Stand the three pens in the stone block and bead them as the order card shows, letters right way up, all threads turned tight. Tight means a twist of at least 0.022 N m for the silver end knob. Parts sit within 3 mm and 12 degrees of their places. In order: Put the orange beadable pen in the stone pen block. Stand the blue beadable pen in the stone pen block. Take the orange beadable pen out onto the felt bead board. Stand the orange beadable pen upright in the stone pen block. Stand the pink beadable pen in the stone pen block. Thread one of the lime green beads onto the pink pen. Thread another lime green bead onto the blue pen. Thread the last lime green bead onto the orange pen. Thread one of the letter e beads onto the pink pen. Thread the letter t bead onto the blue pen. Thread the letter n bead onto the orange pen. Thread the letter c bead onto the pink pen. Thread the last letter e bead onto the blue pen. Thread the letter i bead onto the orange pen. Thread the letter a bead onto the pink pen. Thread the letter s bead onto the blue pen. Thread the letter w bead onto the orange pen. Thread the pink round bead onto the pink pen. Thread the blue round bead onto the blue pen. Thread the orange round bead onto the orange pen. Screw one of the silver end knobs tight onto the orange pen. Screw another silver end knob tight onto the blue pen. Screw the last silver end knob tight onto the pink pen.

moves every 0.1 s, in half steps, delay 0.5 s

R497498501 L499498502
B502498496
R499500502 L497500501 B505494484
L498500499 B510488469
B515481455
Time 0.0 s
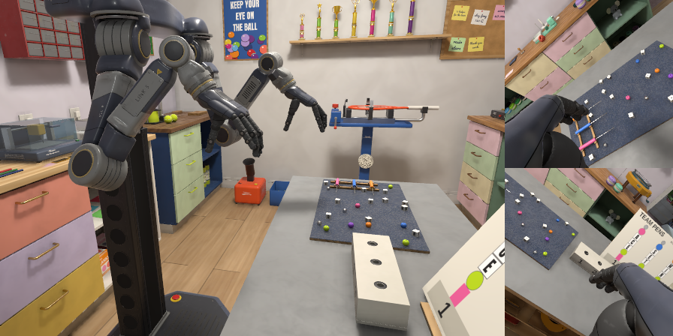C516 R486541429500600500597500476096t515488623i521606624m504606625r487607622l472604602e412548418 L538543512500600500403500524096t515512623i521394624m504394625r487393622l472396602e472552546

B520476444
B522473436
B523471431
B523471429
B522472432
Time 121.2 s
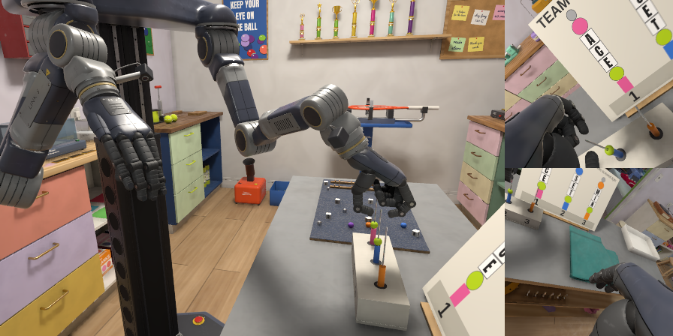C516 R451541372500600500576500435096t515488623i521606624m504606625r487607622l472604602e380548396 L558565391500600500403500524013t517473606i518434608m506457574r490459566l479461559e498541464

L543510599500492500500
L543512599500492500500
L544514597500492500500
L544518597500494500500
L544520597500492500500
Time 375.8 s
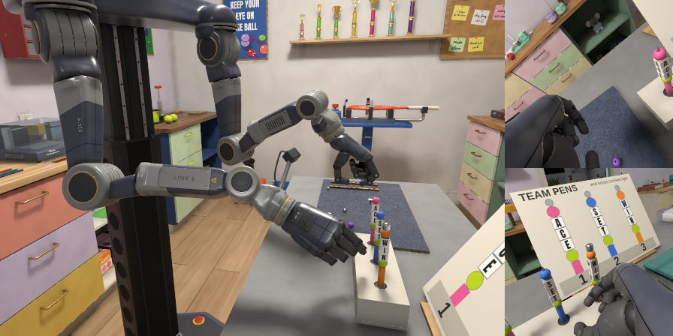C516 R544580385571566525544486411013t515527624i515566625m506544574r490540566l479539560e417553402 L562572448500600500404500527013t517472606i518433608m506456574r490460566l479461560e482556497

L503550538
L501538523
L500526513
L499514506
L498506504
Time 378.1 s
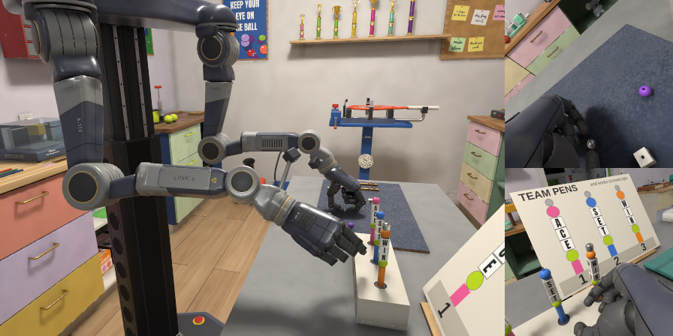C516 R544580385571566524544486411013t515527624i515566625m506544574r490540566l479539560e417553402 L565602475500600500404501529013t517472606i518433608m506456574r490460566l479461560e465557504

Li501505500
Li501505500
Lt500499500i501505500
Lt500498500i500505500
Lt500497500i500505500
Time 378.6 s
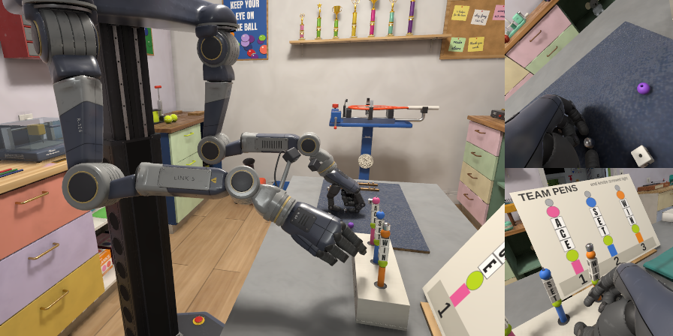C516 R544580385571566524544486411013t515527624i515566625m506544574r490540566l479539560e417553402 L565603475501600500404501529010t517471606i518436608m506456574r490460566l479461560e465557504

Lt500500499i500501499
Li500501498m500500498r500500498l500500498
hold
Lt500498500i500502500m500500497r500499498l500500498
Li500502500r500499498
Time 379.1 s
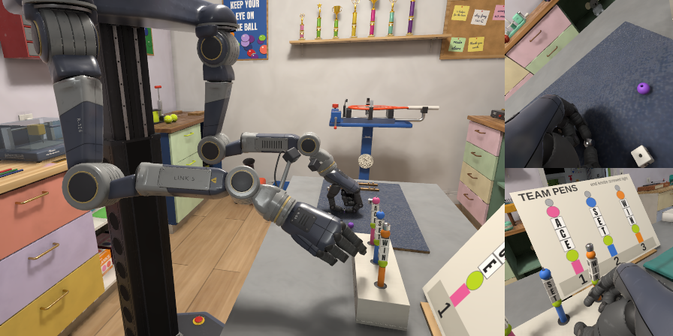C516 R544580385571566524544486411013t515527624i515566625m506544574r490540566l479539560e417553402 L565603475501600500404501529003t517467606i518442609m506456574r490460566l479461560e465557504

hold
R499500502 L497496501
R504502502 L497484501
R512504504 L498470499
R520506508 L498450495
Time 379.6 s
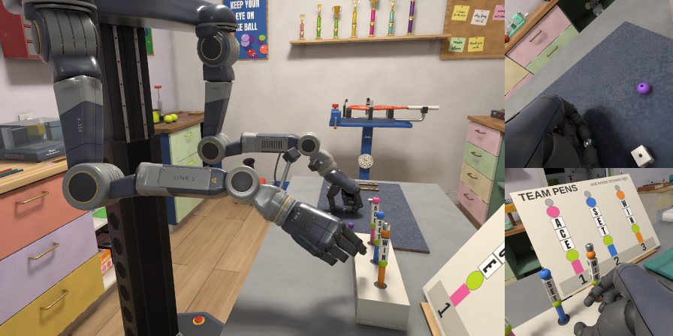C516 R544580385571566524544486411013t515527624i515566625m506544574r490540566l479539560e417553402 L565603475501600500404501529003t517467606i518443608m507456571r490459564l479460558e465557504

R527508509 L498434487
R530510511 L495424466500498500500
R530510511 L491422443
R527510509 L490428429
R521508507500502500500 L490436420
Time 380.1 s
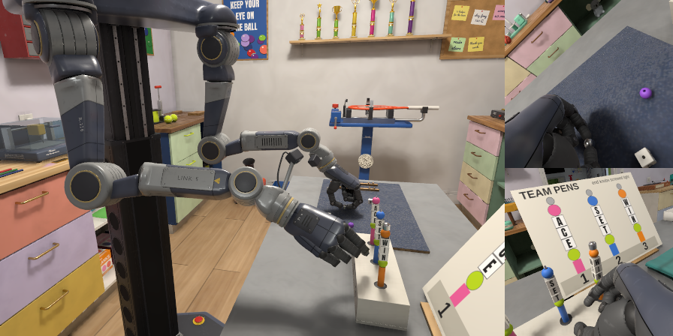C516 R546581386571566525544486411013t515527624i515566625m506544574r490540566l479539560e419553402 L565598475501600500404501529002t517467607i518443608m507456571r490459563l479460557e465557504

R513504505 L488442415500498500500
R507502504 L487444412
R504500502 L488448410499498502500
Rt500503501i500496500 L488450410
Ri500495500 L489452409
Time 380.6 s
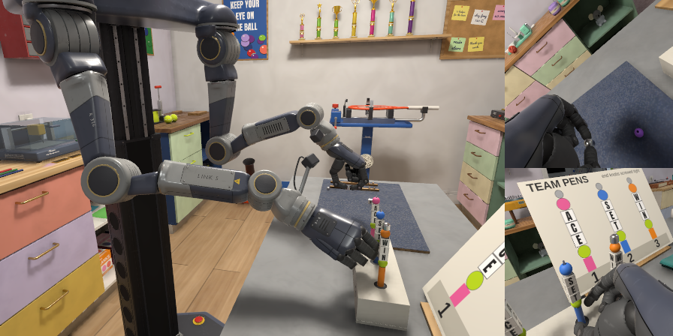C516 R554584389571566524544486411013t515527624i515566625m506544574r490540566l479539560e427550401 L564579461501600500404501528002t517467607i518443608m507456571r490459563l479460557e472557502

Rt500504500i500495500 L487454408500500500500
Rt500506500i501494500 L486458407
Ri501494500 L487462405500498500500
Rt500505500i501494500 L487468403
Ri500497500 L488476406
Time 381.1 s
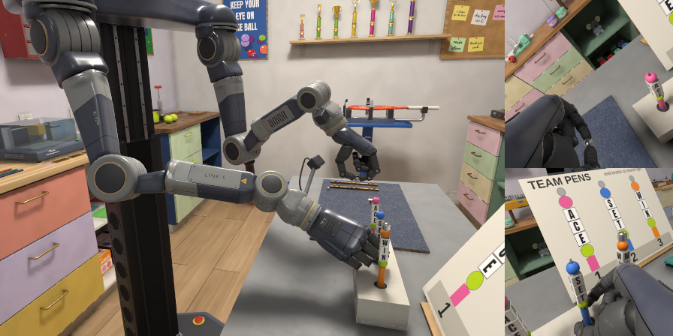C516 R556585389571566524543486411010t515529625i515564626m506544574r490540566l479539560e430549401 L561564437500600500403500526002t517467607i518443608m507456571r490459563l479460557e487555493

Rt500507497i501493497r500500499l500500499 L489488413
Rt501513495i502487494m500500497r500500497l500500497 L489498422498498499500
Rt502518493i503483492l501500497 L491512439
Ri503483493m500500497r500500497 L493520458
Rt501516494m500500497r500500497l501501497 L494520477
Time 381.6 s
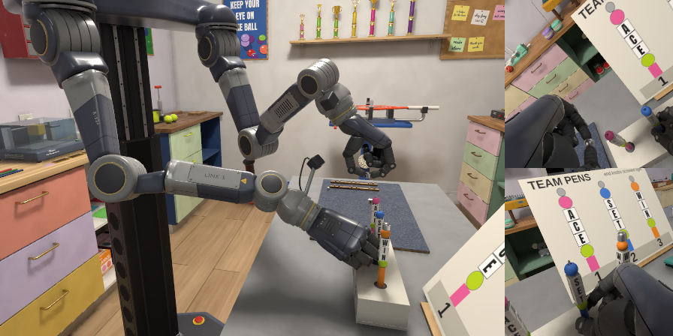C516 R556585389571566524543486411001t515534625i516557626m506544574r490540566l479539560e430549401 L558554410500600500403500525002t517467607i518443608m507456571r490459563l479460557e500547476

Rm500500497r500500497 L497516492
Rm500500497r500500497l500500498 L499510497
R497498501m500500497r500500497l500500498 L498504499
hold
Rm500500497r500501498l500501498
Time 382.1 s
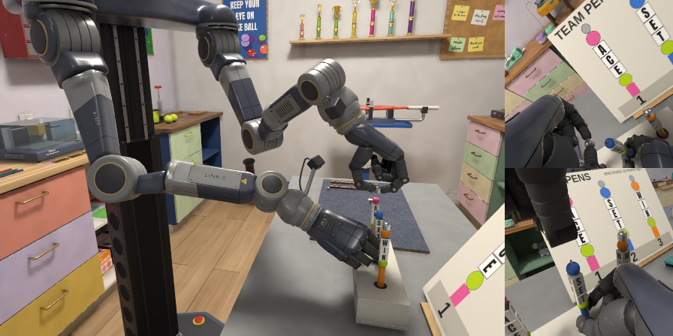C516 R556585389571566524543486411000t516536624i517556625m506544571r490540562l479539557e430549401 L556557393500600500403500524002t517467607i518443608m507456571r490459563l479460557e502540465

hold
hold
Rm500501498r499501499l500501499
hold
L496500503
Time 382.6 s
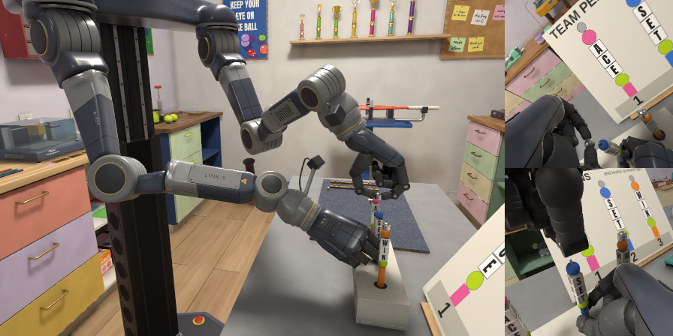C516 R556585389571566524543486411000t515537624i517556625m506544566r491540558l479540553e430549401 L556559392500600500403501524002t517467607i518443608m507456571r490459563l479460557e502540465

Rt502515495r500502499
hold
L499498502
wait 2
L500502500
L501508498
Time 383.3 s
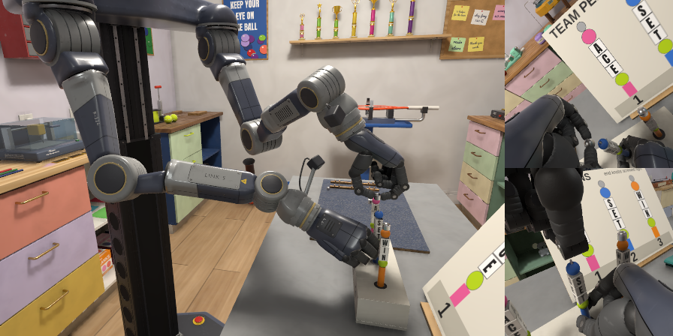C516 R556585389571566524543486411000t516536624i517556625m506545563r490542556l478541551e430549401 L556559392500600500403501524002t517467607i518443608m507456571r490459563l479460557e502540465

L502512496
L502512496
L502512496
L501512498
L498508499
L497506501
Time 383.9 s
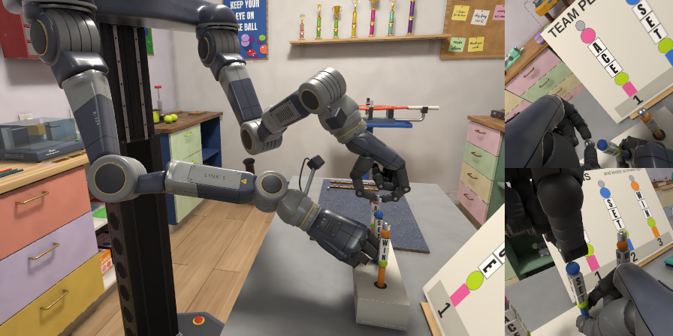C516 R556585389571566524543486411000t516536624i517556625m506545563r490543556l478541551e430549401 L557561391500600500403500524002t517467607i518443608m507456571r490459563l479460557e502540465

L496504500
L496500500
hold
hold
L497498501
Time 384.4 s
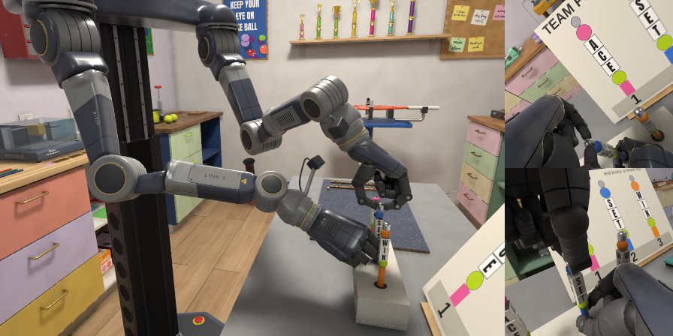C516 R556585389571566524543486411000t516536624i517556625m506545563r490543556l478541551e430549401 L558564390500600500403501524002t517467607i518443608m507456571r490459563l479460557e502540465

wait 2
Li500499500m500500501r500500501l500500501
Lt500502500i500496500m500500503r500500502l500500502
Li500496500r500500503l500500503
Lt501502500m500499503r500500503
Ll500500502
Lm500499502r500500502
Lt501500500m500500502l500500501
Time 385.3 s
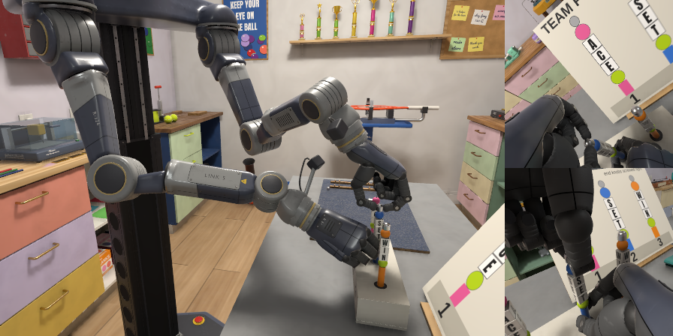C516 R556585389571566524543486411000t516536624i517556625m506545563r490543556l478541551e430549401 L557564390500600500403501524003t517467606i518442609m507456571r490459563l479460558e501540465

Lt501499500i500502500r500500502l500500501
Lt500497499i500505499m500500502
Lt500496499i501506499l501500501
Lt499496499
Ll500500501
Lt498497500i501503499
Lt497498500i502503499r500500501
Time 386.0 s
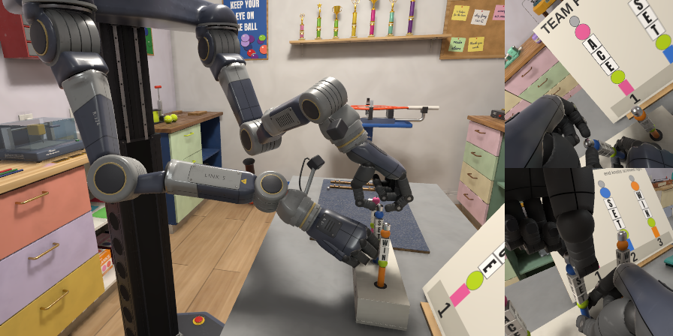C516 R556585389571566524543486411000t516536624i517556625m506545563r490543556l478541551e430549401 L557564390500600500403501524006t519469606i518439609m507456576r490459568l478461562e501540465

Lt496497499i503504499
Lt496496499i503504499
Lt497496499i503504499
Lt498496499i502504499
Lt499496499m500500501
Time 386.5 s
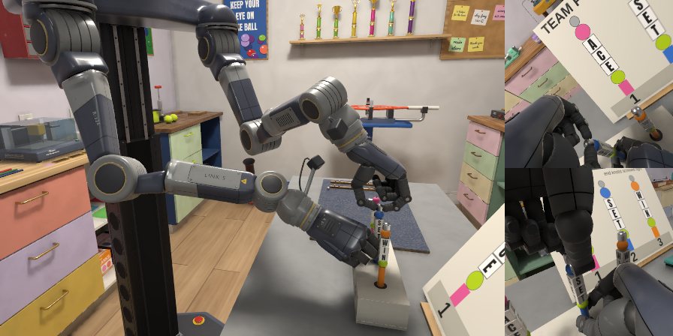C516 R556585389571566524543486411000t516536624i517556625m506545563r490543556l478541551e430549401 L557564390500600500403501524002t517466607i519443609m507455578r490459569l479461563e501540465

Lt498499500i502500500
Lt496502500i503497500
hold
L497500501t500503500i500496500
Lt506503500i495495500
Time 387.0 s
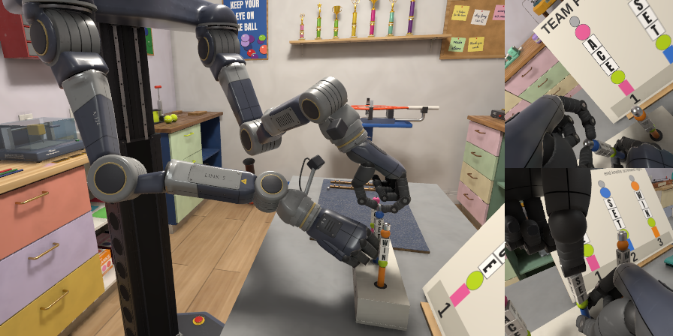C516 R556585389571566524543486411000t516536624i517556625m506545563r490543556l478541551e430549401 L557564390501600500403501524000t511464607i525446609m507455578r490459570l479461563e501540465

Lt510503500i492496500
Lt510502500i492497500
Lt505500500i495501500
Lt502498499i498504499
Lt500496499i500506499
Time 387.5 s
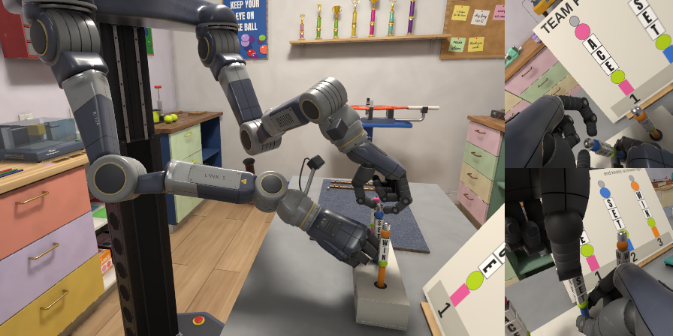C516 R556585389571566524543486411000t516536624i517556625m506545563r490543556l478541551e430549401 L557564390500600500403501524003t508467607i527442609m507455578r490459570l479461563e501540465

Li501505499
Lt499497500
Lt498498500i501503499
Lt497498499i501503499
Lt497497499i503503499
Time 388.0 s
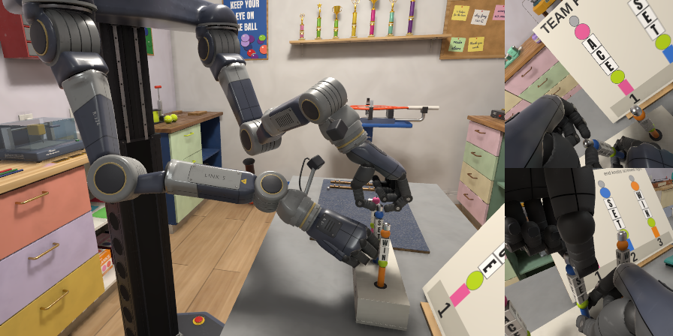C516 R556585389571566524543486411000t516536624i517556625m506545563r490543556l478541551e430549401 L557564390500600500403501524004t518468606i518441608m507455578r490459570l479461563e501540465

Lt496497499i503504499
Lt496496499i503504499
Lt497496499i502504499
Lt498495500i502504499
Lt498498500i502501500
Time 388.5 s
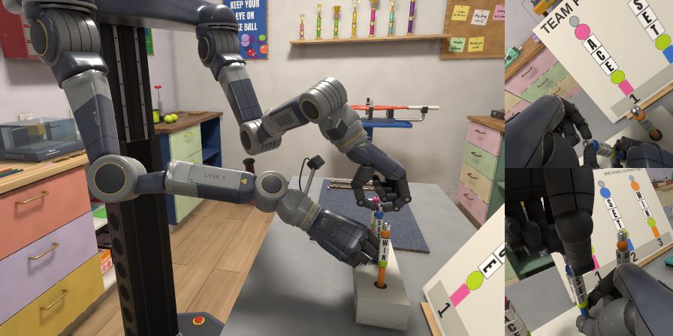C516 R556585389571566524543486411000t516536624i517556625m506545563r490543556l478541551e430549401 L557564390500600500403501524002t516466606i519443608m507455578r490459570l479461563e501540465

Lt497501500i503499500
Lt496503500i503496500
Lt499503500
Lt504503500i497495500
Lt509503500i493496500
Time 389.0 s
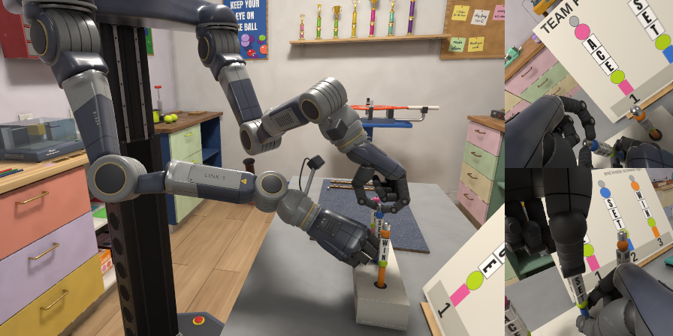C516 R556585389571566524543486411000t516536624i517556625m506545563r490543556l478541551e430549401 L557564390501600500403501524000t510464607i525446609m507455578r490459570l479461563e501540465

Lt510503500i491497500
Lt507501500i494500500
Lt503499499i497502499
Lt501497499i500505499
Lt500496499i500506499
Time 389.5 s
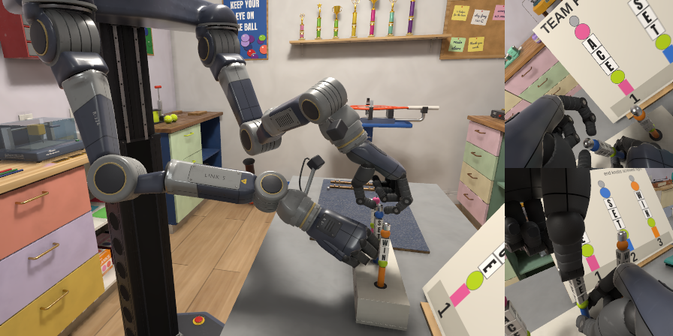C516 R556585389571566524543486411000t516536624i517556625m506545563r490543556l478541551e430549401 L557564390500600500403501524004t510467607i526440609m507455578r490459570l479461563e501540465

hold
Lt499497500i501503499
Lt498497500
Lt497497499i503503499
Lt496497499i503504499
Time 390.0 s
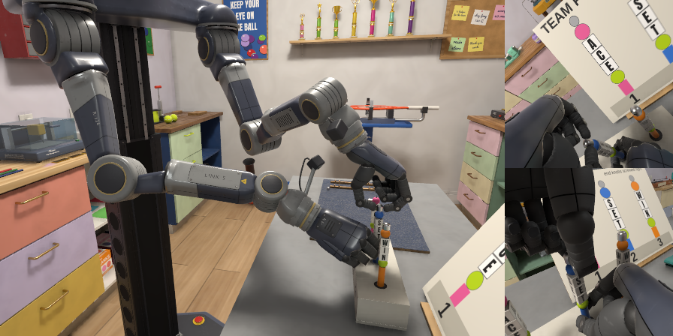C516 R556585389571566524543486411000t516536624i517556625m506545563r490543556l478541551e430549401 L557564390500600500403501524004t518467606i518442608m507455578r490459570l479461563e501540465

Lt496496499i503504499
Lt497496499i503504499
Lt498496499i502504499
Lt499496499i501504499
Lt497500500i502500500
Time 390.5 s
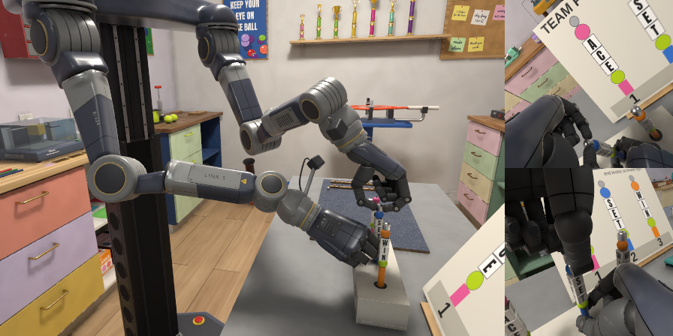C516 R556585389571566524543486411000t516536624i517556625m506545563r490543556l478541551e430549401 L557564390501600500403501524002t515466607i521443609m507455578r490459570l479461563e501540465

Lt496502500i503497500
Lt497503500i503496500
Rt503515495 Lt502503500i500496500
Lt507503500i495496500
Lt510503500i491496500
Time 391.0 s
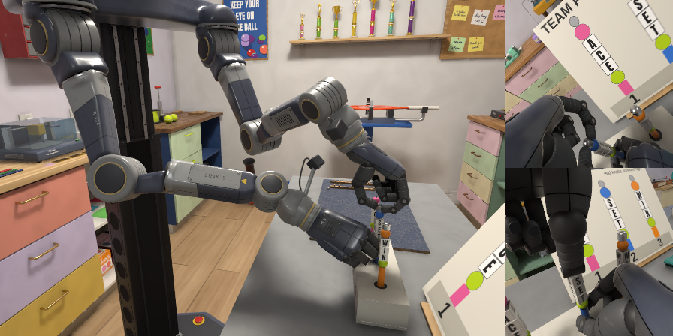C516 R556585389571566524543486411000t516536624i517556625m506545563r490543556l478541551e430549401 L557564390501600500403501524000t510464606i525446609m507455578r490459570l479461563e501540465

Lt508501500i492498500
Li496501500
Lt502498499i499504499
Lt500496499i500506499
hold
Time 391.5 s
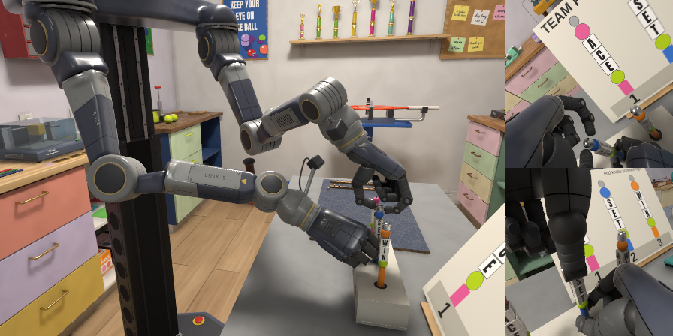C516 R556585389571566524543486411000t516536624i517556625m506545563r490543556l478541551e430549401 L557564390500600500403500524005t512468606i524440609m507455578r490459570l479461563e501540465

Lt499497500
Lt498498500i501503499
Lt497498500i502503499
Lt497497499i503503499
Lt497497499i504504499
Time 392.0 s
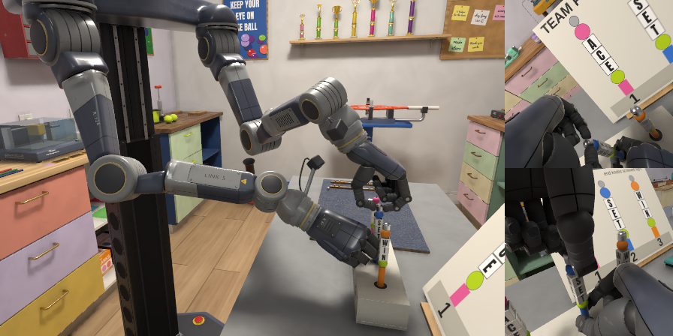C516 R556585389571566524543486411000t516536624i517556625m506545563r490543556l478541551e430549401 L557564390500600500403501524003t518466606i518442608m507455578r490459570l479461563e501540465

Lt497496499i503504499
Lt497496500i502504499
Li501504499
Lt498499500i502501500
Lt496502500i503498500
Li503496500
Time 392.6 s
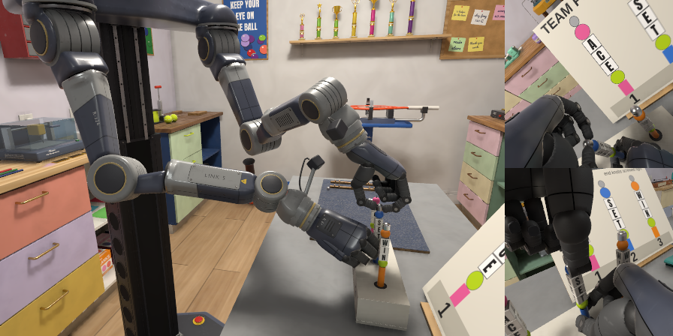C516 R556585389571566524543486411000t516536624i517556625m506545563r490543556l478541551e430549401 L557564390501600500403501524001t514466606i522443609m507455578r490459570l479461563e501540465

Lt499503500i501496500
Lt505503500i497495500
Lt509503500i492496500
Lt510502500i491497500
Li494500499
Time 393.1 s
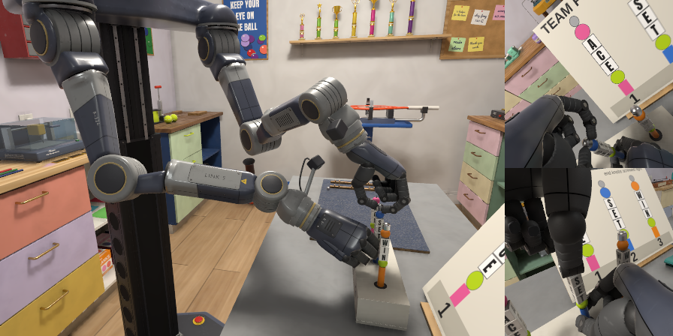C516 R556585389571566524543486411000t516536624i517556625m506545563r490543556l478541551e430549401 L557564390500600500403501524000t509464607i526445609m507455578r490459570l479461563e501540465

Lt503499499i498503499
Lt500497499i500506499
Lt500496499
Lt499497500i500504500
Li501503500
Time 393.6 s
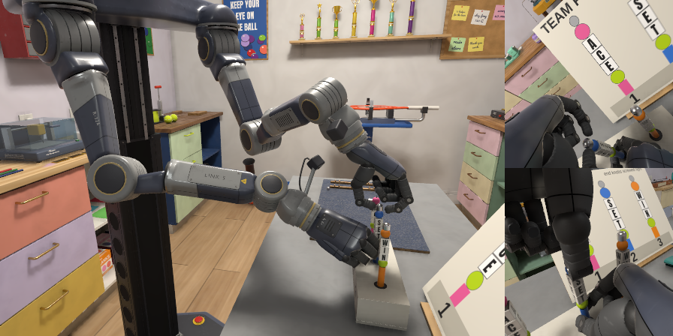C516 R556585389571566524543486411000t516536624i517556625m506545563r490543556l478541551e430549401 L557564390500600500403501524007t516469607i520438609m507455578r490459570l479461563e501540465

Lt498498499i502503499
Lt497497499i503503499
Lt496497499i503503498
Lt496496500i503504499
Lt497496499
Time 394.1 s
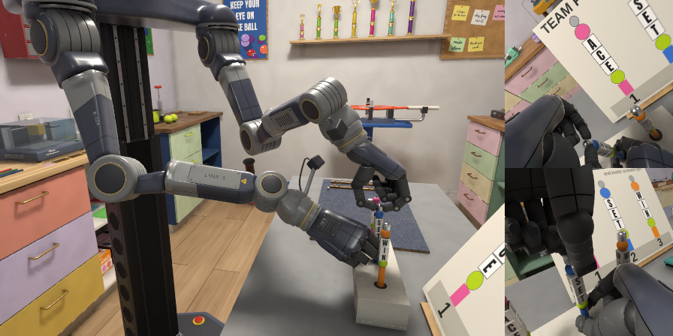C516 R556585389571566524543486411000t516536624i517556625m506545563r490543556l478541551e430549401 L557564390500600500403501524002t518466606i518443608m507455578r490459570l479461563e501540465

Lt498496499i502504499
Lt499496499
Lt497501500i503499500
Lt496503500i504496500
Lt497503500i502496500
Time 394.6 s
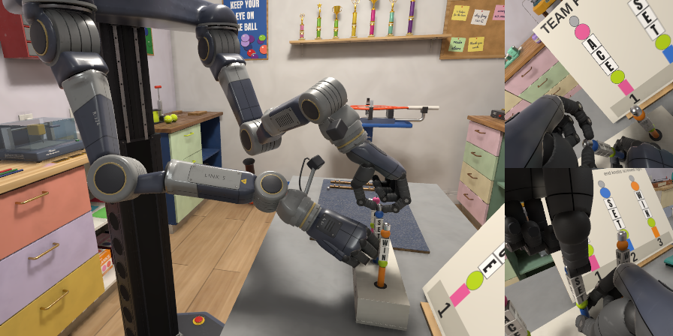C516 R556585389571566524543486411000t517536624i517556625m506545563r490543556l478541551e430549401 L557564390500600500403501524001t513465607i523444608m507455578r490459570l479461563e501540465

Lt502503500i498495500
Lt507503500i493496500
Rt501515495i502483493 Lt510503500i491496500
Lt508501500i493499500
Lt505499500i497502500
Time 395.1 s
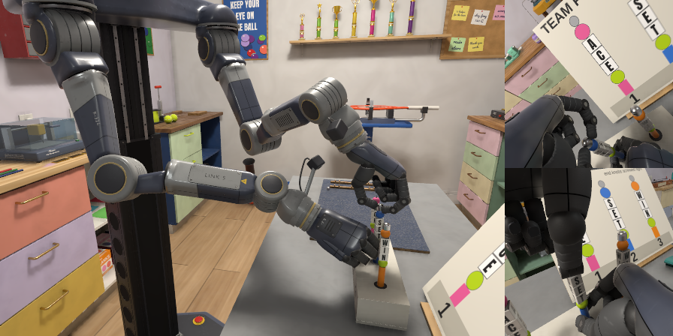C516 R556585389571566524543486411000t517536624i517556625m506545563r490543556l478541551e430549401 L557564390500600500403501524000t508465606i527444608m507455578r490459570l479461563e501540465

Lt502497500i500505500
Lt500496499i500506499
hold
Lt498497499i500503499
Li501503499
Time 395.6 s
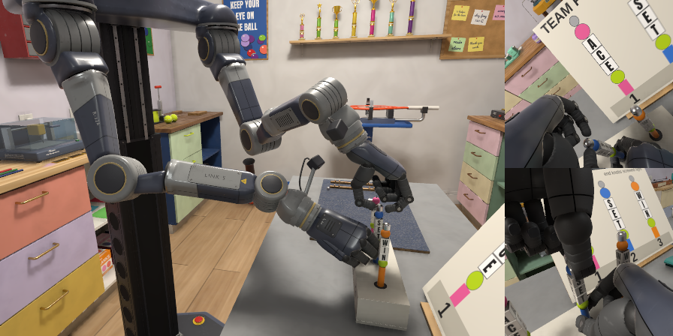C516 R556585389571566524543486411000t516536624i516556625m506545563r490543556l478541551e430549401 L557564390500600500403501524007t517469606i519438608m507455578r490459570l479461563e501540465

Lt497498500i502503499
Lt496497500i503504499
Lt496496499i504504499
Lt497496499
Lt498496499i503504499
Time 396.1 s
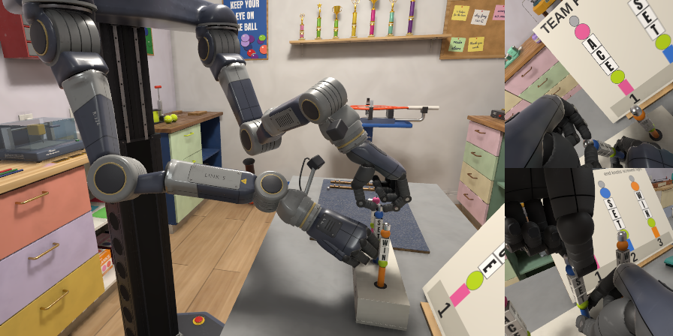C516 R556585389571566524543486411000t516536624i516556625m506545563r490543556l478541551e430549401 L557564390500600500403501524002t518466606i518443608m507456578r490459570l479461563e501540465

Lt498496499
Lt498499500i502501500
Lt496502500i503497500
Lt497503500i503496500
Lt500503500i500496500
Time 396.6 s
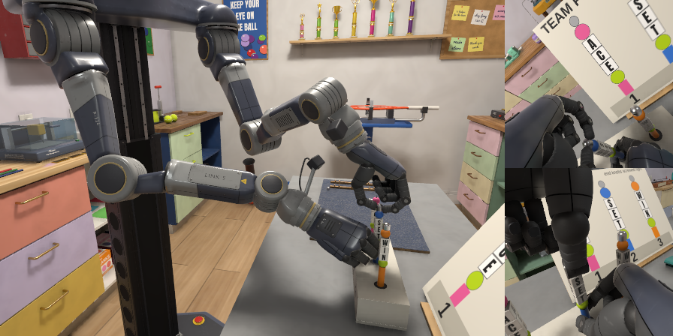C516 R556585389571566524543486411000t516536624i516556625m506545563r490543556l478541551e430549401 L557564390500600500403501524000t512465607i523444609m507455578r490459570l479461563e501540465

Lt506503500i495495500
Lt510503500i492496500
Lt510502500i492497500
Lt505500499i495501499
Lt502498499i498504499
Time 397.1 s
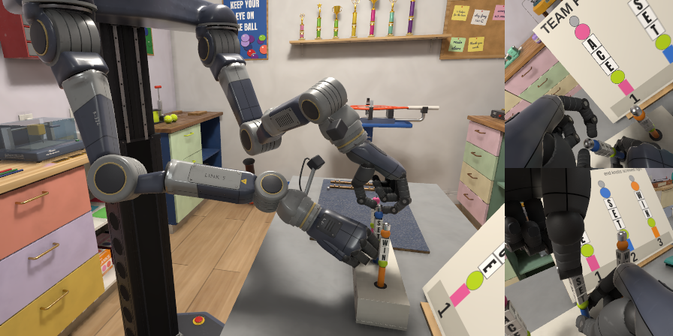C516 R556585389571566524543486411000t516536624i516556625m506545563r490543556l478541551e430549401 L557564390501600500403501524001t507465607i528443609m507455578r490459570l479461563e501540465

Rt500515495 Lt500496499i500506499
Li501505500
Lt499497500
Lt498498500i501503499
Lt497498500i501503499
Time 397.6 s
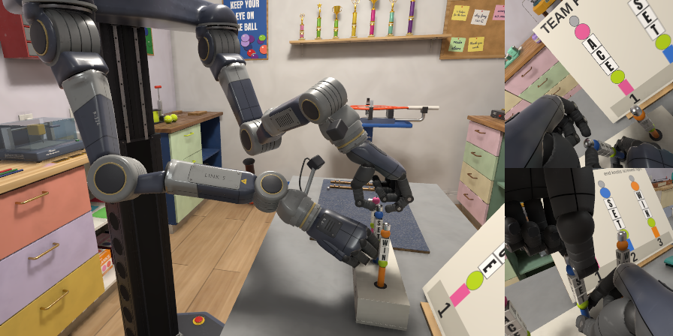C516 R556585389571566524543486411000t516536624i516556625m506545563r490543556l478541551e430549401 L557564390500600500403501524007t518469606i518438608m507455578r490459570l479461563e501540465

Lt497497499i503503499
Lt496497499i503504499
Lt496496499i503504499
Li502504499
Lt499495499
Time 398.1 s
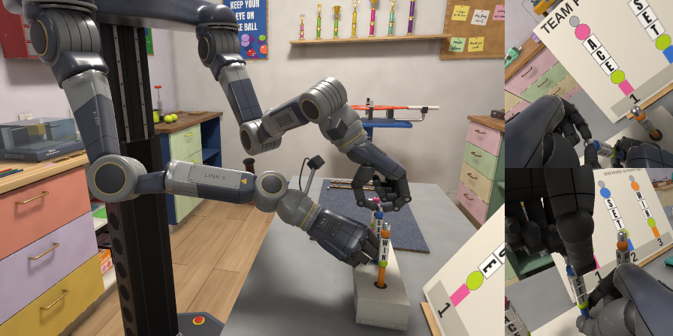C516 R556585389571566524543486411000t515536624i516556625m506545563r490543556l478541551e430549401 L557564390501600500403501524002t517466607i519443609m507455578r490459570l479461563e501540465

Lt498498500i502501500
Lt497501500i503499500
Lt496502500i504497500
L499500502t499503500i502496500
Lt504503500i498495500
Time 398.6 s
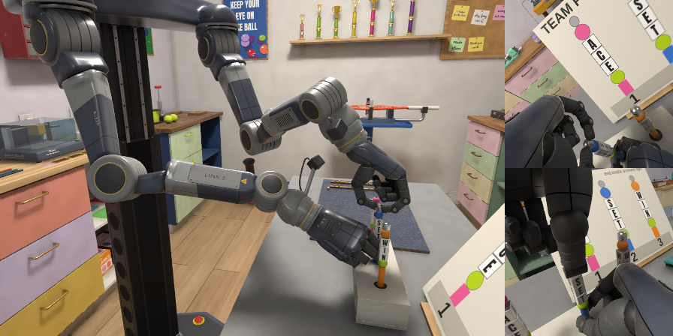C516 R556585389571566524543486411000t515536624i516556625m506545563r490543556l478541551e430549401 L557564390501600500403501524000t511465606i524445609m507455578r490459570l479461563e501540465

Lt509503500i493496500
Lt510502500i491497500
Li493500500
Lt503499499i497502499
Lt501497499i500505499
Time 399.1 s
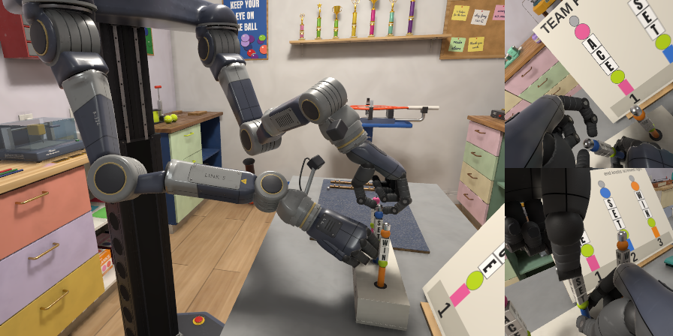C516 R556585389571566524543486411000t515536624i516556625m506545563r490543556l478541551e430549401 L557565390500600500403501524002t507466607i528443609m507455578r490459570l479461563e501540465

Lt500496499i501506499
hold
Lt499497500
Lt498497500i501503499
Lt497497500i502503499
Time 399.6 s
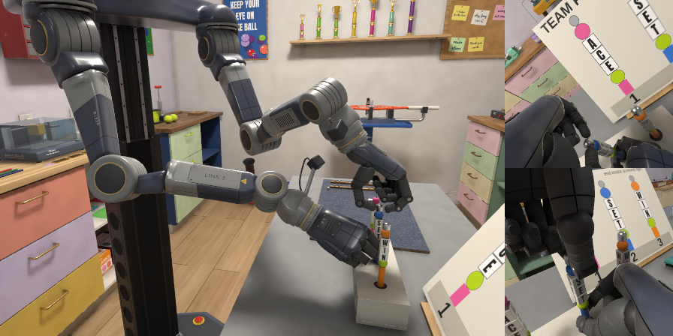C516 R556585389571566524543486411000t515536624i516556625m506545563r490543556l478541551e430549401 L557565390500600500403501524006t518468606i518439609m507455578r490459570l479461563e501540465

Lt496497499i503503499
Lt496496499i503504499
Lt496496499i503504499
Lt497495499i502504499
Li501504499
